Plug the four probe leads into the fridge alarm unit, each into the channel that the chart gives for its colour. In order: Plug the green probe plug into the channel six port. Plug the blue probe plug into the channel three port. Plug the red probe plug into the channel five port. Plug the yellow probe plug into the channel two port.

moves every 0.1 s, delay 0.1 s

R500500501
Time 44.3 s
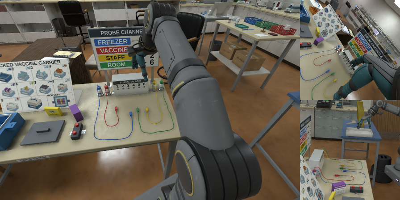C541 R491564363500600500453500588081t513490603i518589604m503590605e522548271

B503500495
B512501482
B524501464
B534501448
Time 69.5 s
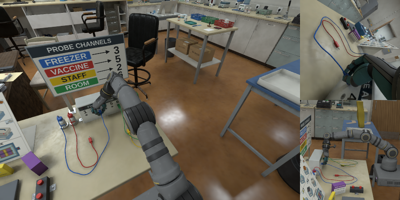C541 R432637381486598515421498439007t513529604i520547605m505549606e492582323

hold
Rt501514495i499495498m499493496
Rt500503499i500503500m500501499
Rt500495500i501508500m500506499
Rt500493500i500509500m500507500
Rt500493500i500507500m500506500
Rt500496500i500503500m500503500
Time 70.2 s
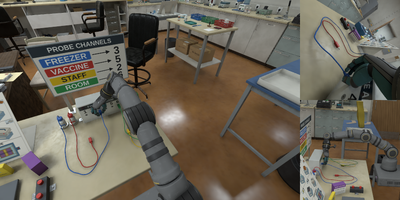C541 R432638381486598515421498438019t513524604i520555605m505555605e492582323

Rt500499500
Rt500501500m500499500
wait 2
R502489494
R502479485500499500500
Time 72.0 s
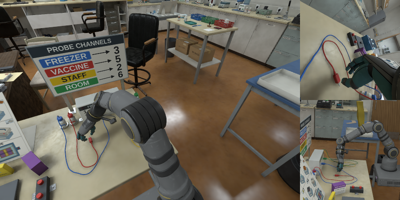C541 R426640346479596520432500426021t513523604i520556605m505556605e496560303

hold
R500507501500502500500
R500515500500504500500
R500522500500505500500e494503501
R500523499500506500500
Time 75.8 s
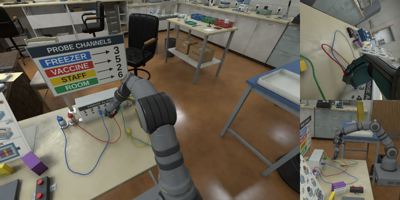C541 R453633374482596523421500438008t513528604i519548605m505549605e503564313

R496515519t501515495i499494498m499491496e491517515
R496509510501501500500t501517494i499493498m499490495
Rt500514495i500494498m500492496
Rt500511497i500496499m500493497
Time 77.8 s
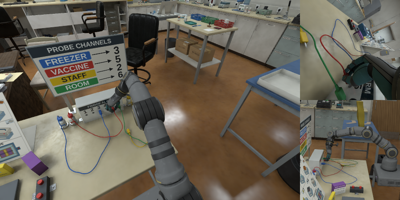C541 R448638388481596523422500437008t514529604i520548605m505549606e499577323

Rt500518493i498491496
R499500504i498490496m499489495
R498500507t500519493
R498500510t501519492
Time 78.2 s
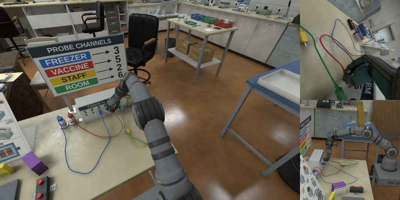C541 R448638388481596523422500437007t514529604i520548605m505548605e499578324

R498500511
R497500511
R497501511
R498501510
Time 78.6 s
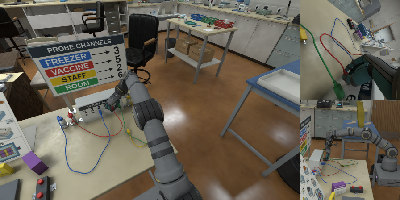C541 R447637391481596522422499437007t516530604i521549605m504549606e498581326

hold
R500501503
R500501499
R501501497
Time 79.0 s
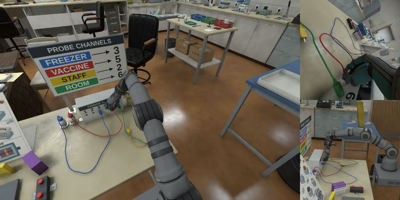C541 R447637391481596522422499437007t516531604i522550606m504549606e498582327

R501500496501501500500
hold
Rt500513496i498493498m501491496
Rt500516494i498492497
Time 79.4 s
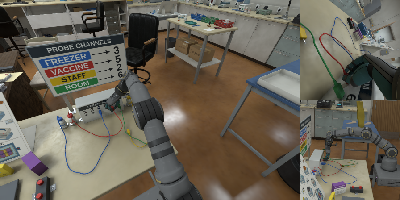C541 R448638389481595523422500438007t514529604i521548605m504548606e499578324

Rt500518494i498491497m500490495
R501500499t501521492i498491496m499489494
Rt501520492
Rt500514495i498495498m500494497
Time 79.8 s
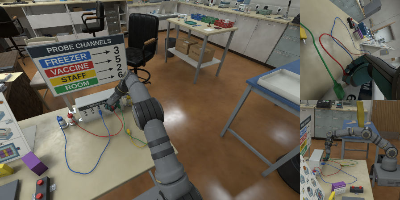C541 R448638389481595523422500438007t514528604i521547605m505548605e499578324

Rt499503499i500503500m500502499
Rt499495500i501508501m500507500
Rt499494500i500509500m500508500
Rt499494500
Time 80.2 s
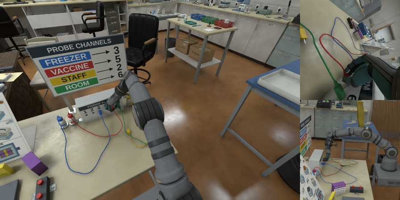C541 R448638389481595523422500438014t513526604i521552605m505552605e499578324

Rt500497500i499503500
Rt500499500
Rm500499500
Ri500499500m500499500
Rt500501500
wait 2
R503490496
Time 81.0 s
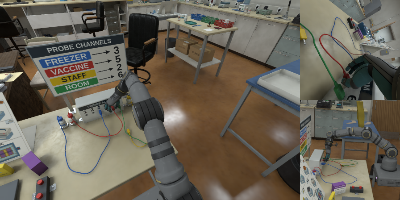C541 R448638389481595523422500438021t513522604i520556605m505556606e499578324

R508481490
R519477479500501500500
R529482469500503500500
R536489462499504500500
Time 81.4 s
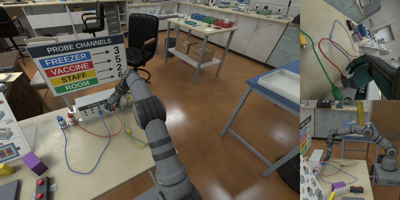C541 R452632385482595524421500439021t513523604i520556605m505556606e502569317

R539496460499504500500
R540503460499504500500
R540508461499504499500
R535514465499504499500
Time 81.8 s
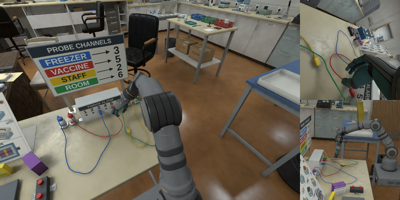C541 R464631373482595525418500442021t513523604i520556605m505556606e508559307

R529519470499504499500
R519521480499504500500
R511519488499504500500
R504513495
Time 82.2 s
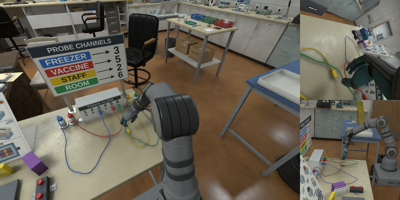C541 R474637361484595525415500447021t513523604i520556605m505556606e513554299

hold
hold
hold
R501509501500500499500
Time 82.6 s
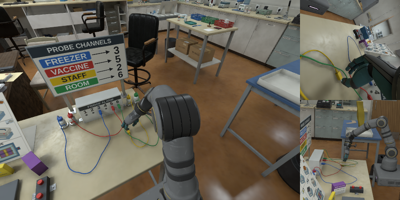C541 R475640360484596525414499449021t513523604i520556605m505556606e513554299

R501517501500501499500
R501522501
R501520500
R499513500e494504505
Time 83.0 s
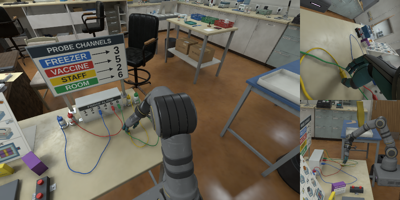C541 R476646360486596525414500449021t513523604i520556605m505556606e512555302

R497508499
R495504498
R494504497
R493506497i501503501
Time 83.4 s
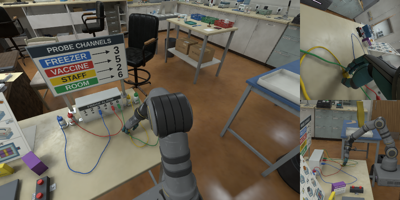C541 R474648359485596525414500449020t513523604i520555605m505555605e511555302

R493507497t500502500i500498500m500498500
R495508498t500504500i500495500m500497501
R497508500t500505500i500495500
R500507501t500504500i500495500m501500503
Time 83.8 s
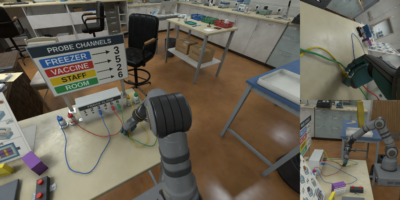C541 R472649359485596525414500449011t513526604i520551605m505547602e510556302

Rt500500501i500495500m501502504
Rt500499500i500495500m501502504
Ri500495500m500501504
Ri500494500
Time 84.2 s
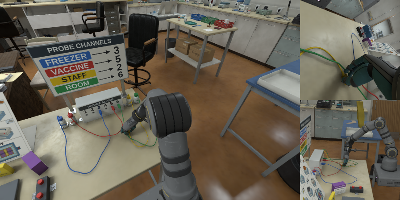C541 R472649359485595525414500449008t513524605i520546606m505544601e510556303

Ri500494499m500501504
Ri500498499
Rm501502504
R502506502m501502504
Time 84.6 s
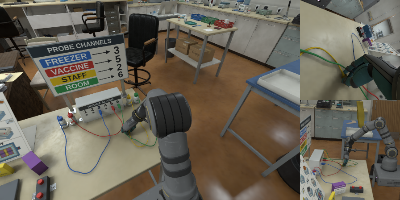C541 R472650359485596526414500449006t513524605i521545606m505540601e510556302

Rm501502504
Rm501502505
Rm501502505
Rm501502505
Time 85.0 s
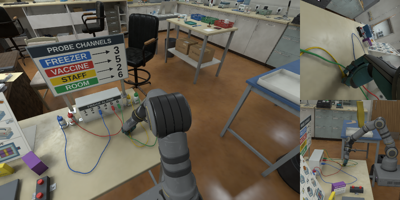C541 R472650359485596526414500449004t513524605i521545606m505535601e510556302

R502505502t500504499m501506504
R501501502t501511498i498495499m501505503
R501497502t501515496i498494498m501504502
R500495501t501509497i499497498m501507503
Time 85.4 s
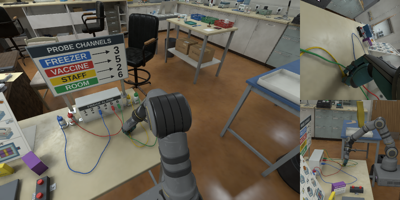C541 R472649359485596525414500449002t513526605i521545606m505535601e510556302

Rt500506499i499500499m501509503
R499497500t500494501i501510501m501515503
Rt499490502i500512501m500515502
Ri500511500
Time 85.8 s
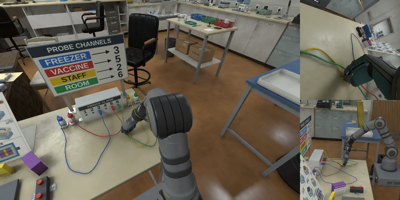C541 R472648358486596525414500449011t513527604i520550606m506551605e510555301

Rm499506500
hold
Rm500501500
hold
hold
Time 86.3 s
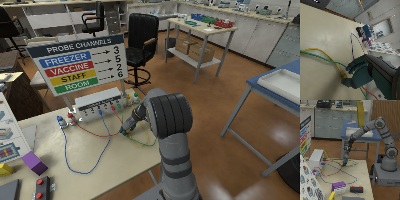C541 R472648358486596525414500449022t512522605i520556605m505556605e510555301

hold
R500504501500495500500
R499507502500491500500
R499508502500491500500
R499506502
R500504500
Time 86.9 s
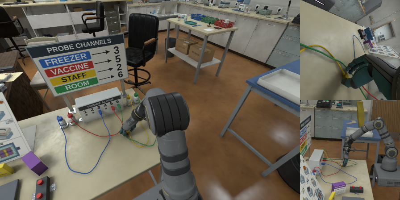C541 R471650359483596524418500442022t512522605i520556605m505556605e509557304

hold
hold
Rt500505500i501498501m500497500
Rt500507500i500496501m500495500
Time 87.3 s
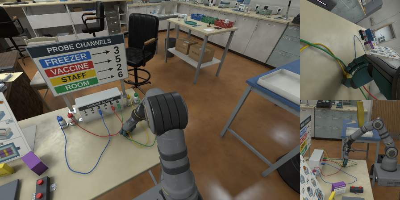C541 R471651359483596524419500442021t512523605i520556605m505556605e509557305

Ri500495500m500495500
R501502501t500506500i500493500m500495500
Rt500506500i500493500m500494500
Rt500503499i500498499m500498499
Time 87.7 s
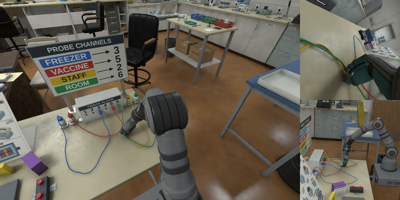C541 R471651359483596524419500442011t512528606i520551607m506551606e509557305

Rt501512497i499493498m499494498
Rt502519493i499490496m499490496
Rt502522491i498488496m499488495
hold
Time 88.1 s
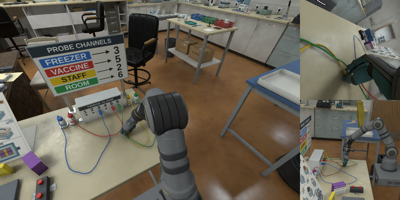C541 R471651359483596524419500442008t513530605i520550606m505550606e509557305

Rt502521492
hold
hold
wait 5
R500491501
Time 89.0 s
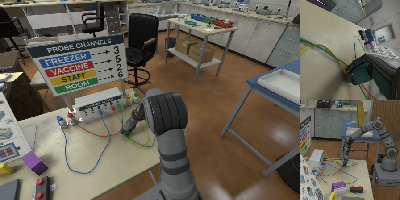C541 R471651359483596524419500442007t512530605i520549606m505550606e509557305

R499479502
R495462503t502519493i499491497m500490496
R489452503t502516494i499492497m500491496
R474452502
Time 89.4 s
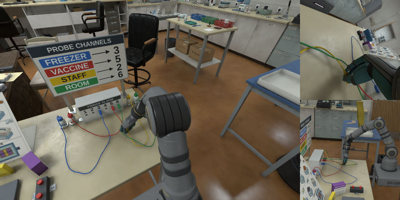C541 R470642359483596524419500442008t512530605i520549606m505550606e511555300

R459460502
R444475501500499500500
R438489501
R435501503500499501500t502518494
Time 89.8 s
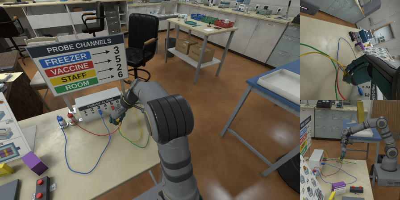C541 R455629360484596524419501441008t513529605i520549606m505550606e507555299

R438508507t502520493i498491497m499490496
R447515514t502522492i498490497m499489495
R458520520
R473521521t502521492i498489496
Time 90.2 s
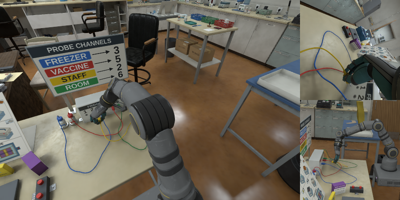C541 R434632363483596523420500441007t513530605i520549606m505550606e498562307

R485517518501499501500
R494510511
hold
R500501502t501516494i499492497m500491496
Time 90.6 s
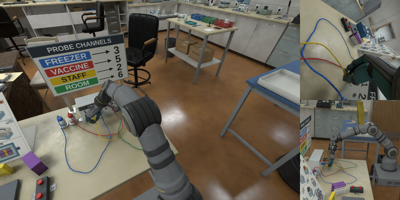C541 R428638368483596523420500440007t513530605i520549606m505550606e494568312

hold
hold
hold
R498499508499500500500
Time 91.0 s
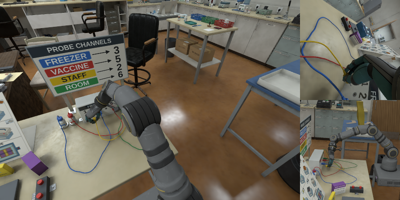C541 R428638368482595524420500440008t512529605i521549606m505550606e494568312

R495498515499500499500
R494498517
R495499513t502518494
R496499509t502519493i498492497m499490496
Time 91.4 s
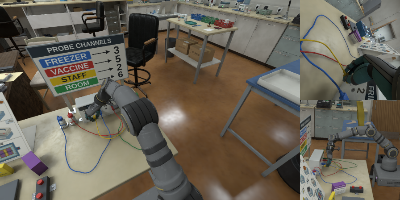C541 R427638373483596523420500440008t512529605i521549606m505550606e492572315

R497499507t502517494i498493497m500491496
R497499506
R498499505
R499500504
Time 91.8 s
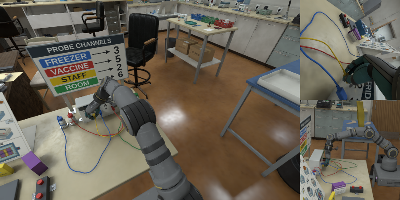C541 R425637375483596523420500440008t513530605i520549605m506550606e491575317

Ri498492497
Rt501519493i498491497m498490496
R500500502t501521492i498490497m498489495
hold
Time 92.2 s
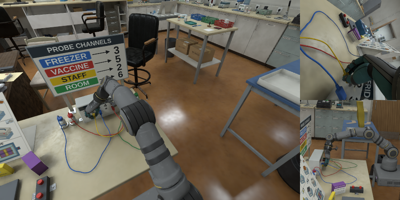C541 R425637376483596523420500440008t513530605i520550606m506550606e491575318

Rt501522491i498488496m499488494
R499500505500499500500t501523490
R498500508500498500500i497488495
R498500511
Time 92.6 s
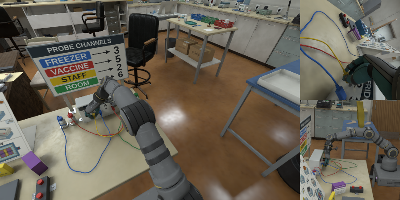C541 R425637376483596523420500439007t513530605i521549606m505550606e491576318

R498500511
R498500511
R498500512
R498501510
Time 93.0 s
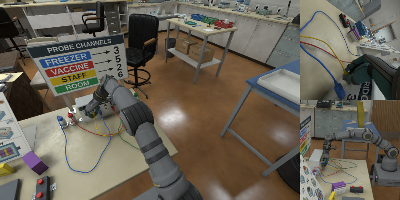C541 R424637378483596522422500438007t514531605i521551606m504551606e490580321

hold
R500500504
R501500500
R501500498
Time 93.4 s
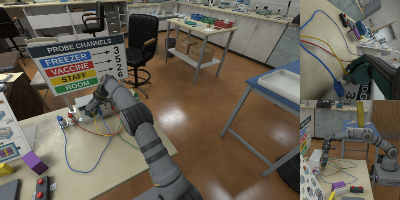C541 R424637379483596522422500438007t514532605i521551606m504551606e490580321

R501500498
R501500498
Rt502519493i498489497m500488495
Rt502517494i499491497m501490495
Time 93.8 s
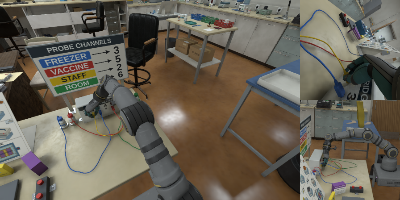C541 R424637377483596523421500438007t513531605i520550606m504551606e491578319

Rt503518493i499491497
Rt503521491i498490496m500489495
Rt502518494i498493498m499492497
Rt500506498i499498499m499497499
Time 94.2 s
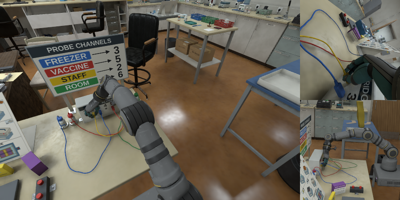C541 R424637377483596523421500438007t513530605i520549606m506550606e491578319

Rt500499500i500501500m500501500
Rt500499500i500501500m500501500
Rt500498500i500502500m500502500
Rt500498500i500503500m500502500
Rt501494499i500505499m500505499
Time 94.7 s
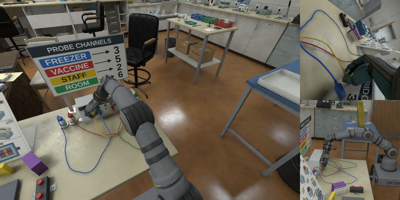C541 R424637377483596522421500438013t512527605i520552606m505553607e491578319

Ri500505500
Rt500496499
Rt500499500m500501500
R501498500
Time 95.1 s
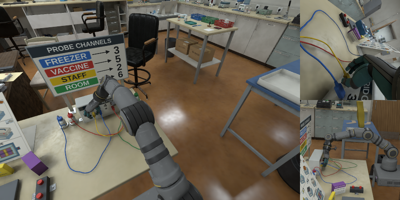C541 R424637377483596522421500438022t513522604i520556606m505557606e491578319

R502490497e499494495
R505481492e501486490
R509472483
R514468475t500498500i500502500m500501500
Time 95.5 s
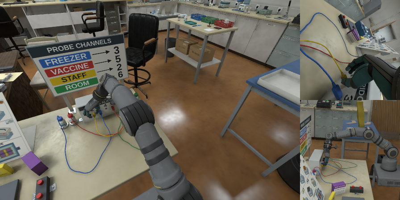C541 R426632374483596523421500438022t513522605i520557606m505557606e492573316

R518468469t500493500i500507500m500507500
R519470466t500489500i500511500m500511500
R518475466
R517478469
